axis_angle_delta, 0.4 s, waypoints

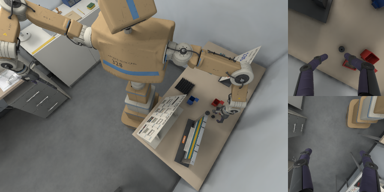R 316 -487 448, 0 0 -100, 0 100 0, 126, tips 0 -74 146, 0 74 147. L 93 670 102, 0 0 -100, -96 -27 0, 43, tips 0 30 146, 0 -30 147. Base. Camera 516 261 1149, -38 -17 -91, -29 96 -5

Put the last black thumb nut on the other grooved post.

left position: -2.5 0.7 -2.7; rotation: 0.02 0.00 1.00 11.7; gripper: 4.4; thumb: 0.0 0.0 0.0; index: 0.0 0.0 0.1
base: 0.0 0.0 0.0
